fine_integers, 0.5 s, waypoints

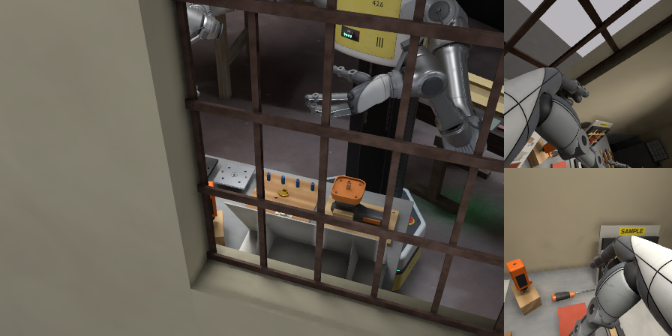R 686 -302 343, 15 40 -90, 95 -30 3, 73, tips 9 -10 133, 17 110 135, 7 47 80, -11 44 71. L 688 170 572, 5 -100 -7, -98 -7 18, 104, tips 9 10 133, 25 -112 135, 7 -113 135, -11 -113 131. Base. Camera 1701 728 1358, -59 -45 -67, -58 81 -4
68552,-30249,34303,-22914,-16970,-5402,7261,874,-1014,13300,1684,11041,13491,653,4693,8043,-1113,4384,7132,68800,16978,57211,13838,-10933,10838,10370,877,988,13310,2492,-11248,13484,652,-11252,13532,-1136,-11320,13130,0,0,0

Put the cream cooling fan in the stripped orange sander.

64175,-24026,20459,-14907,-20038,-2761,7260,878,-985,13311,1672,11233,13485,640,4676,8071,-1111,4384,7123,68764,17015,57207,13822,-10939,10846,10370,877,987,13311,2493,-11248,13484,651,-11251,13532,-1136,-11320,13130,0,2,-6
